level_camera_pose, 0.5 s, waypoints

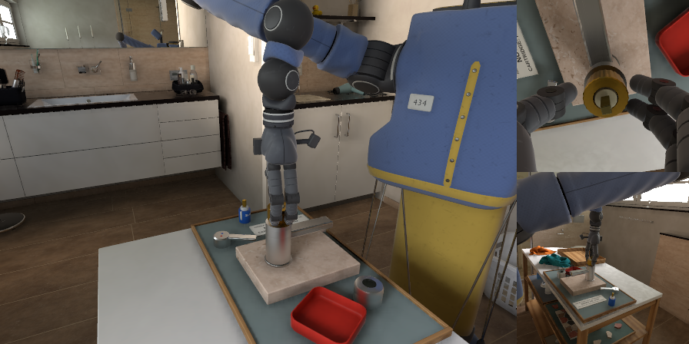R 39 318 629, 1 100 1, 13 1 -99, 58, tips 0 -41 176, 15 39 178, -15 39 178. Camera 1231, 0 35 94, 100 1 0
R510580407501600501513501401058t500500500i500500500m500500500

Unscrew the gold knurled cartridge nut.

R510580407500600501515501401034t500511500i500487500m500487500
